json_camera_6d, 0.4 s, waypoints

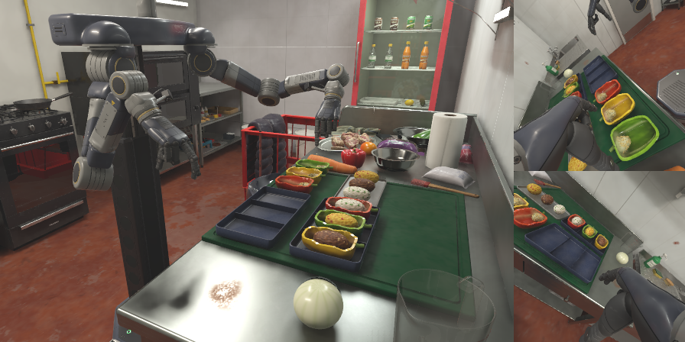R -203 -5 873, 0 94 35, 89 16 -43, 96, tips 15 -12 123, 23 106 124, 6 106 125, -10 40 66, -21 39 60. L 231 -114 1213, 1 94 35, 45 -32 84, 72, tips 15 12 123, 15 -105 124, 6 -44 75, -10 -40 66, -21 -39 59. Base. Camera 1350, -1 -94 -35
{"right": {"position": [-0.203, -0.005, 0.873], "rotation": [0.458, -0.311, 0.833, 0.889, 0.156, -0.431], "gripper": 0.096, "thumb": [0.015, -0.012, 0.123], "index": [0.023, 0.106, 0.124], "middle": [0.006, 0.106, 0.125], "ring": [-0.010, 0.040, 0.066], "little": [-0.021, 0.039, 0.060]}, "left": {"position": [0.231, -0.114, 1.213], "rotation": [-0.895, -0.144, 0.423, 0.447, -0.319, 0.836], "gripper": 0.072, "thumb": [0.015, 0.012, 0.123], "index": [0.015, -0.105, 0.124], "middle": [0.006, -0.044, 0.075], "ring": [-0.010, -0.040, 0.066], "little": [-0.021, -0.039, 0.059]}, "base": [0.000, 0.000, 0.000]}

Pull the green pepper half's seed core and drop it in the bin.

{"right": {"position": [-0.203, -0.005, 0.873], "rotation": [0.458, -0.313, 0.832, 0.889, 0.156, -0.431], "gripper": 0.096, "thumb": [0.015, -0.012, 0.123], "index": [0.023, 0.106, 0.124], "middle": [0.006, 0.106, 0.125], "ring": [-0.010, 0.040, 0.066], "little": [-0.021, 0.039, 0.060]}, "left": {"position": [0.230, -0.114, 1.219], "rotation": [-0.895, -0.149, 0.421, 0.447, -0.314, 0.838], "gripper": 0.071, "thumb": [0.015, 0.012, 0.123], "index": [0.016, -0.106, 0.124], "middle": [0.006, -0.044, 0.075], "ring": [-0.010, -0.040, 0.066], "little": [-0.021, -0.039, 0.059]}, "base": [0.000, 0.000, 0.000]}
